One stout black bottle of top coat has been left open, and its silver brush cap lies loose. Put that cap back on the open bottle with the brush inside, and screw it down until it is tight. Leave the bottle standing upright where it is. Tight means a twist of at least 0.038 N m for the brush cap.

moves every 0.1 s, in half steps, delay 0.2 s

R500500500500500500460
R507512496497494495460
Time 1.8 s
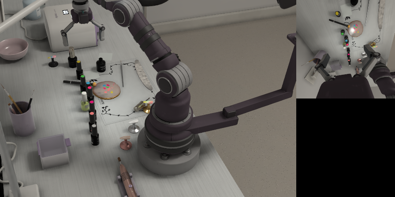C541 R458662497500600500595500532092e492619464

R519532489493486483460
R539562479488472470460
R553586468485456456460
R566598459483442452460
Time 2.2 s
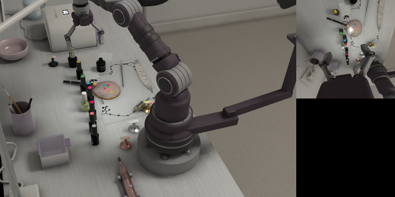C541 R461667496507600497592494539072e491620464

R571600454484434450463
R574592452484428454500
R576586451486426458500
R575574454489422463500
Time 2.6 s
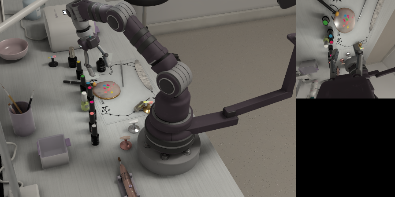C541 R472683489536593497568476569035e487621460

R574566457490422465500
R569554460491420466500
R562544464492420468500e483504452
R551532468490418469500e490502462
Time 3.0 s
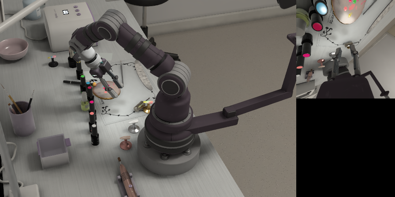C541 R484695482553584511526471592026e482622450

R539520472488418470500e494500473
R529512477488418470500e495502478
R517506481486420471500e498502483
R508504486484420470500e497502490
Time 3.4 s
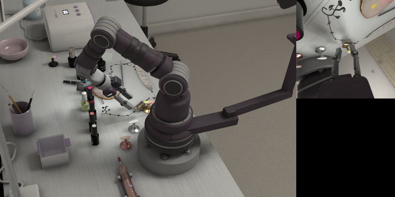C541 R492700477556576533477477594026e480623445

R502502492482420471500e499502498
R501504497484426475500e499502503
R500504500484438479500e499502507
R500504500490456485500e498502505
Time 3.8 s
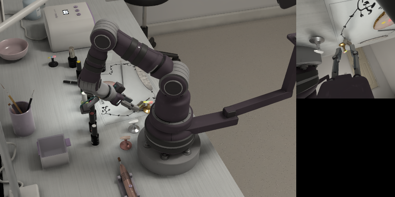C541 R493700475549571550434492575026e480623444

hold
hold
hold
R501502502
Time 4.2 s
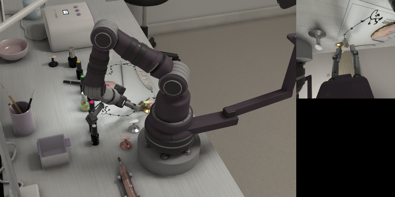C541 R493701475543571556421500561026e480623444

R508510507500500500500
R515520515500498500500e493518524
R520528519
R519530522
R514524517
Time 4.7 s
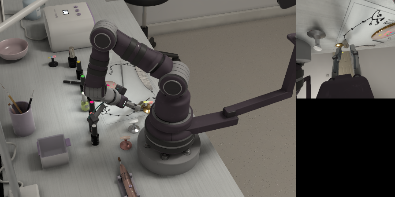C541 R494703477543570556421500561026e479626447

R509516513
R504508507
R502504504
hold
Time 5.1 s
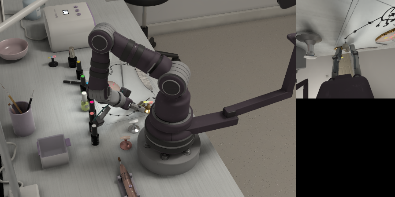C541 R497707479543570556420500560026e478629450

R500500500500500500474
hold
hold
hold
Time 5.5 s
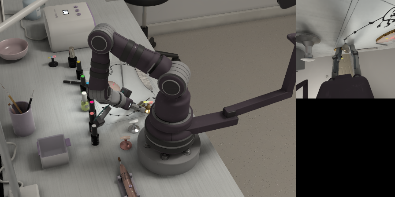C541 R497707480543570556420500560023e478629450

hold
hold
hold
hold
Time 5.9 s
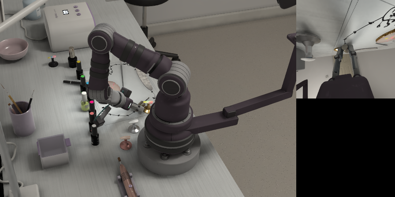C541 R497707480543570556420500560017e478629450

R495494496
R488484491
R479472487
R471462489499502503500
R465464508498518505500
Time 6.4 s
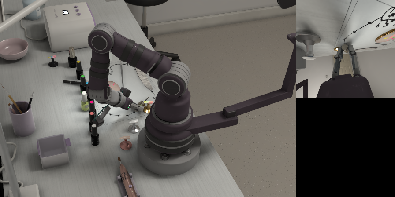C541 R496705479543570556420500560016e479627448

R462470535500536512500
R457478572494552522500
R453480601490556535500
R449474619486556549500
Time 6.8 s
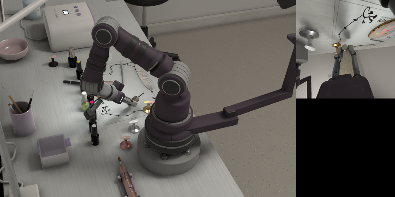C541 R490700481547573550428498570016e481623451

R449466624484552559500
R453458617484548566500
R457452608485544572500
R463448598485542577500
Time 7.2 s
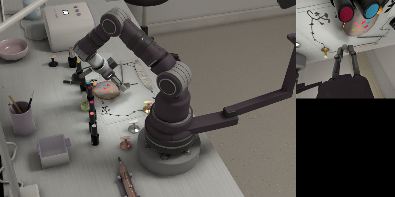C541 R482696499538588529456490589016e488622463

R464446588486538578500
R468448579490536581500
R470452574493534582500
R471460568493534584500
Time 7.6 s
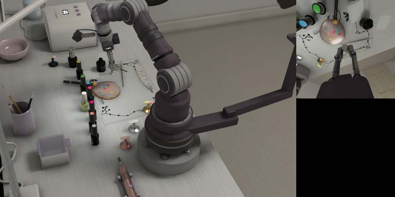C541 R475687515503599515484486598016e500622473

R471468564493532584500
R474482556492532584500
R479492548490530581500
R485500535489526572500
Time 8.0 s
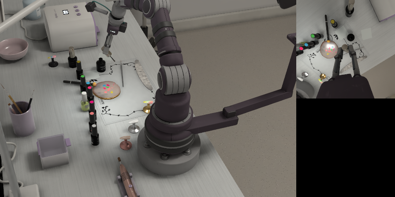C541 R470681525461591514508488599016e513625480

R490502524490522556500
R494502510492514536500
hold
hold
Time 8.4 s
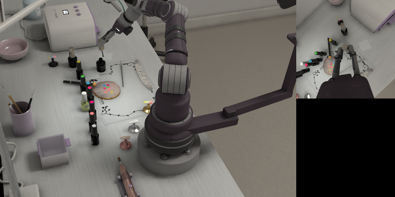C541 R468681531432571517525500597016e523632484

hold
hold
R500506500
R500512500
R500518500
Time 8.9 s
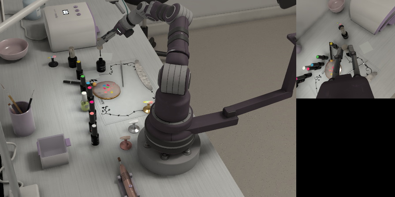C541 R468681531429568517526503596016e524633484

R500524500
R500530500
R500534500
R500532500
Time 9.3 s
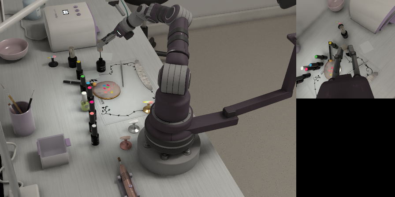C541 R468684531429568517526503596016e523635485

R500528500
R500520500
R500514500
R500508500
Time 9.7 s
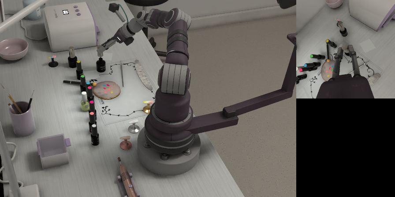C541 R468689531429568517526503596016e523638486

hold
hold
hold
hold
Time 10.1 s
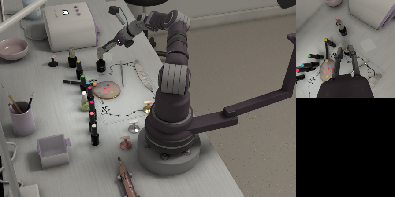C541 R468691531429568517526503596016e523638486

R500502500
R500506500
R500510500
R500514500
R500512500
R500500500
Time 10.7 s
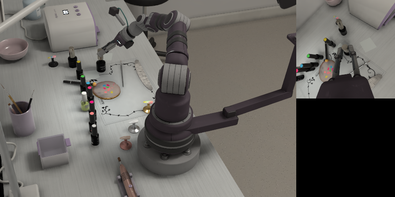C541 R468692531429568517526503596016e523639486

hold
hold
hold
hold
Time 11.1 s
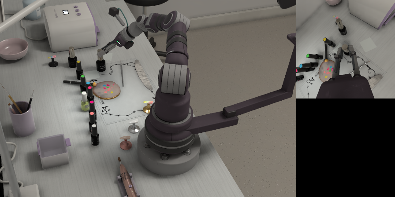C541 R468692531429568517526503596016e523639486

hold
R502498499
R502496499
R502494499
R500494500
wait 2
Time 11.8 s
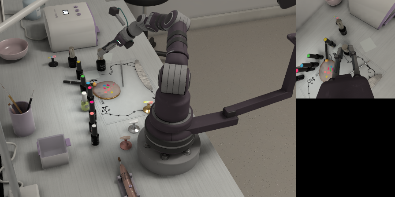C541 R468691531429568517526503596016e523638486

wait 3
R501502502
R500506500
R500510500
R500512500
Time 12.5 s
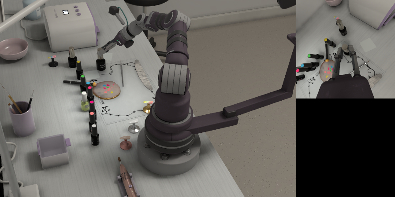C541 R468691531429568517526503596016e523639486

R500510500
hold
R500500500
hold
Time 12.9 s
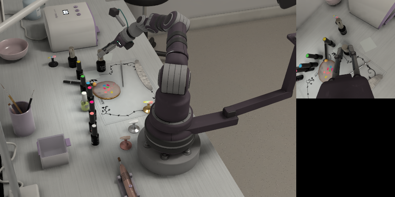C541 R468693531429568517526503596016e523640486

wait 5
R502502499500504500500
R502506499500508500500
R501506497500518500500
R498506496500526500500
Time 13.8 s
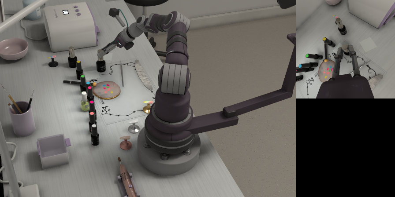C541 R468693531429568519528503596016e523639486

R498506496499540498500
R497506495499552498500
R496506493499564498500
R496506493499570498500
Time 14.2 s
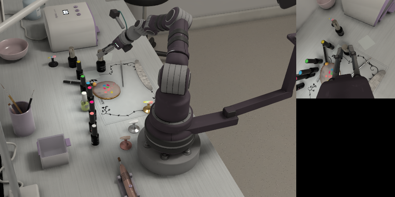C541 R468693531434568532546503589016e524634485

R495506491499572498500
R495506491497572499500
R494506494497572499500
R493506495498572501500
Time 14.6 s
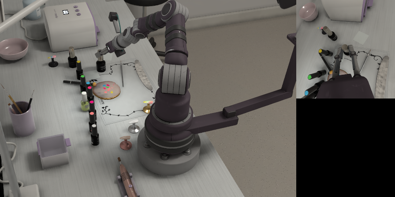C541 R467693530452568556577502563016e519629483

R493506495498570501500
R493506495500568500500
R494506497498564501500
R492506498498560501500
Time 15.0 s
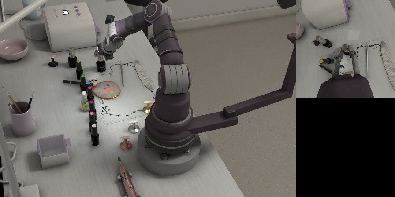C541 R466693529478568570596502528016e507631481

R495506498498556501500
R495506498498552501500
R495506498498548501500
R495506498498542501500
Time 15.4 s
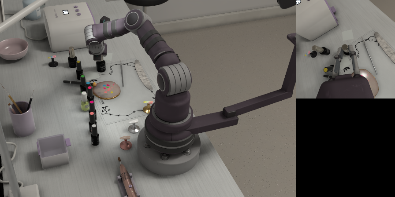C541 R465693529502568574600502496016e495636478

R497506499498534501500
R497506499499524503500
hold
R499506498500506500500
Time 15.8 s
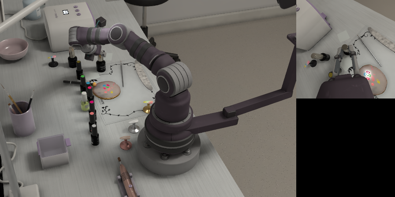C541 R464693529517568572597502475016e486644472

hold
hold
hold
hold
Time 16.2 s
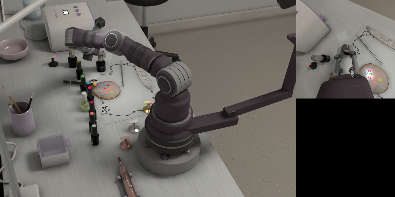C541 R464693529519567572596502472016e484645471

R500500500500500500500
hold
hold
hold
R500500500500500500514
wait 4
